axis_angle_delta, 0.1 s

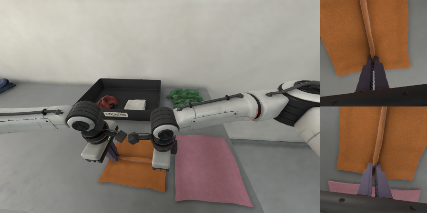R 314 17 16, 0 0 -100, 100 0 0, 7. L 317 215 16, 1 0 -100, -100 1 -1, 5. Base. Head 6 43. Camera 152 8 478, 73 7 -68, 10 -100 0

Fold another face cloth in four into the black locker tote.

right position: 0.1 -0.1 0.0; rotation: -0.23 0.97 -0.06 0.3; gripper: 0.4
left position: -0.1 0.1 0.0; rotation: 0.52 0.81 0.27 0.2; gripper: 0.0
base: 0.0 0.0 0.0
head: 0.1 0.0
